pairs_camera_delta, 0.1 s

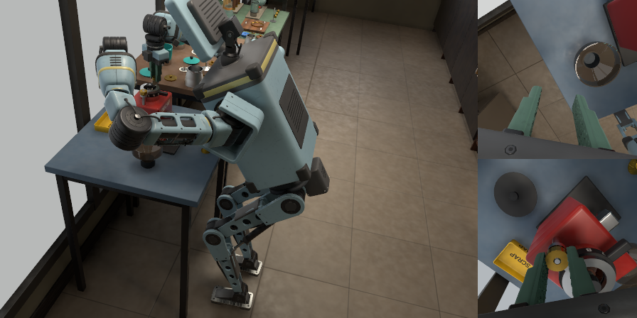R -328 -324 1764, -10 81 58, 70 47 -54, 24. L -399 -174 1496, -9 80 59, 80 -29 52, 39. Base. Camera 1837, 9 -80 -59

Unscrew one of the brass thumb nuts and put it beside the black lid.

R: position x=+0 y=-1 z=+0 rotation rx=-0.3 ry=+5.1 rz=+3.9 grip=-24 | L: position x=+0 y=-1 z=+0
